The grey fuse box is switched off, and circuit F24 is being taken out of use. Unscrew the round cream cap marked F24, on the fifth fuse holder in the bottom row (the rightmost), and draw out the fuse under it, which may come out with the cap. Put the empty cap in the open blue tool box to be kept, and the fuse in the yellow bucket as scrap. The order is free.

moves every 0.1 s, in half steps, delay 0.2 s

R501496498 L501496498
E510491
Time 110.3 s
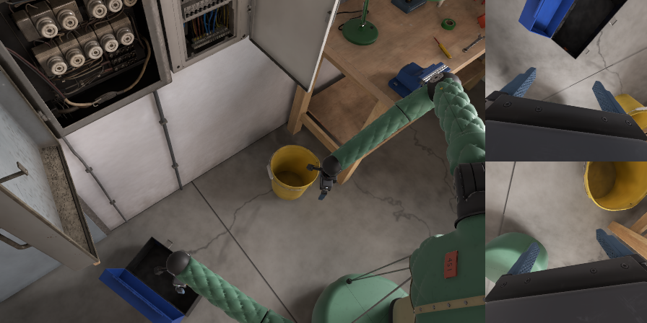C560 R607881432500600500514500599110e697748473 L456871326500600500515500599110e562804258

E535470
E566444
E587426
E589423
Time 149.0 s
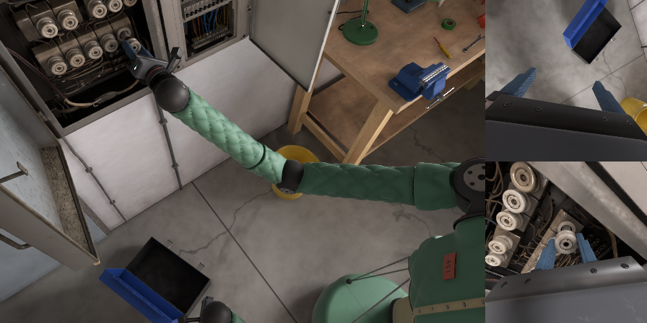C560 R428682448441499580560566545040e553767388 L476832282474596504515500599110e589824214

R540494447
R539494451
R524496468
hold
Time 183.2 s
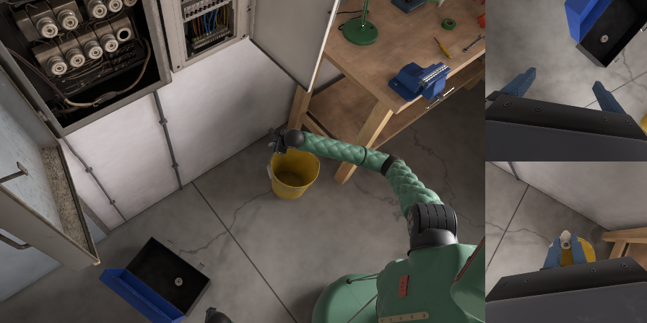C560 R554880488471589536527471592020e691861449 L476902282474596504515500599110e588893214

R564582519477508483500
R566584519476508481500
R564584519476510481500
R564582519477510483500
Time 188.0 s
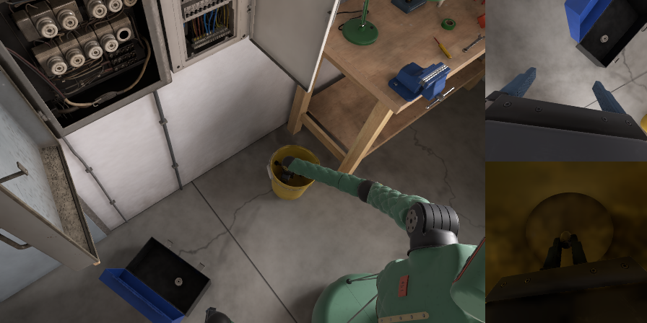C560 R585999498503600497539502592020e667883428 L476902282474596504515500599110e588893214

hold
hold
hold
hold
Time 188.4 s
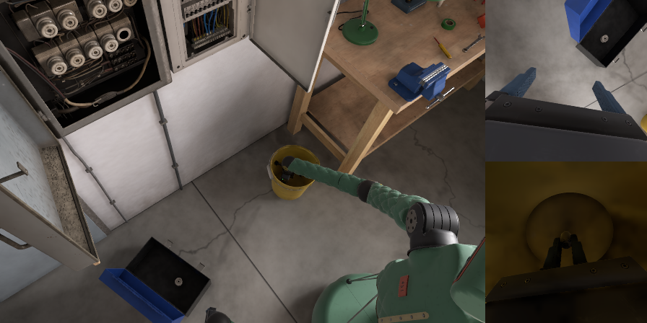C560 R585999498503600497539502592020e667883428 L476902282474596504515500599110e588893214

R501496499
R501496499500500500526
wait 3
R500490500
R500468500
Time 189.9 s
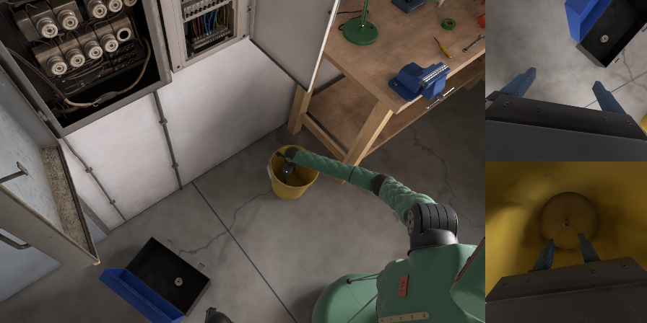C560 R585971498503600497539501592046e684877434 L476902282474596504515500599110e588893214

R503388500499500499516
R500388500
R499388501500500500516
R500388500
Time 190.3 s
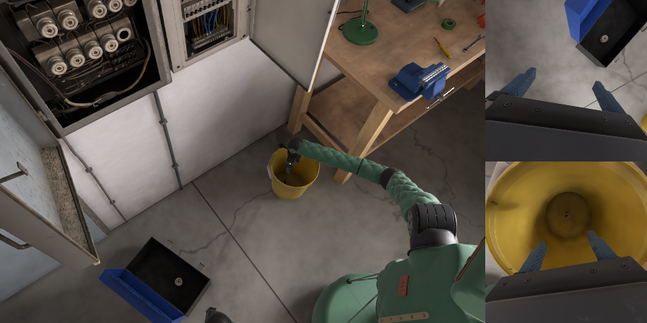C560 R585947498503600497539502592086e692870439 L476902282474596504515500599110e588893214

R501394499499500499509
R501410499e501484516
R501440499
R501468499
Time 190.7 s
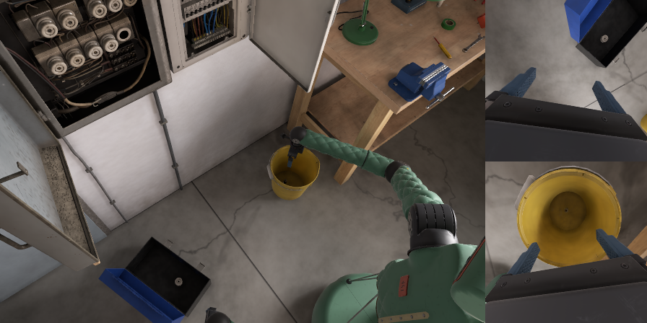C560 R585923498503600497539502592110e697863445 L476902282474596504515500599110e588893214

R501486501
hold
hold
hold
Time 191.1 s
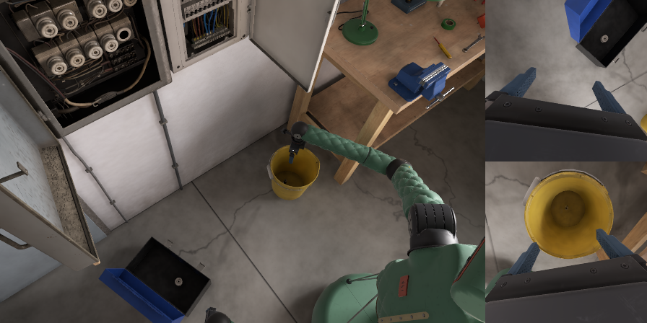C560 R585915498503600497539502592110e697862446 L476902282474596504515500599110e588894214

hold
R500498497
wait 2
R501496499
hold
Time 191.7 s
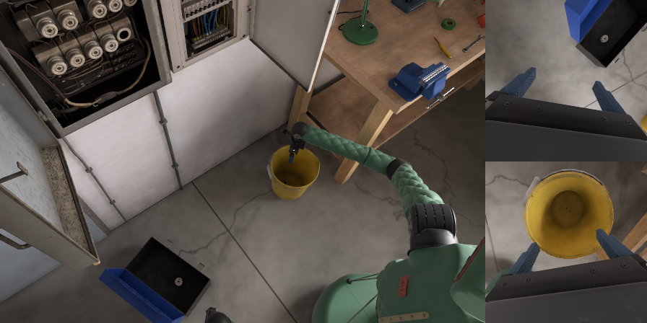C560 R585915498503600497539502592110e697862446 L476902282474596504515500599110e588894214

hold
hold
hold
hold
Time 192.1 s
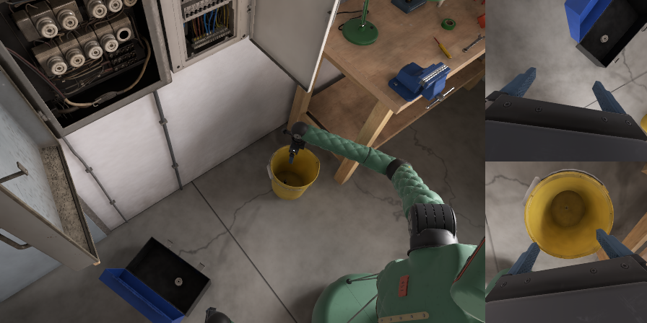C560 R585915498503600497539502592110e697862446 L476902282474596504515500599110e588894214

hold
hold
hold
hold
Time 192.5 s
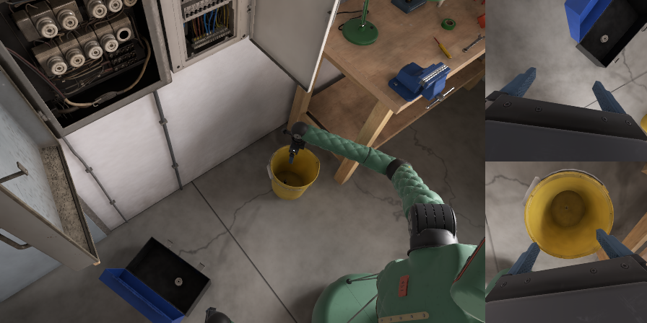C560 R585915498503600497539502592110e697862446 L476902282474596504515500599110e588894214

done
